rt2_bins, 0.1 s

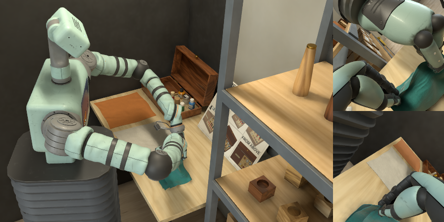R 367 21 91, 0 0 -100, -39 92 0, 0, tips 9 31 105, 17 39 105, 3 42 106. L 450 50 92, 0 -1 -100, -39 92 -1, 0, tips 13 -29 105, 18 -40 105, 4 -42 105. Base. Camera 313 -1149 1218, 5 81 -59, 100 -6 0

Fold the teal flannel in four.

0 126 133 123 128 128 128 255 128 128 128 128 128 128 128 128 128 126 133 122 128 128 128 255 128 128 128 128 128 128 128 128 128 128 128 128
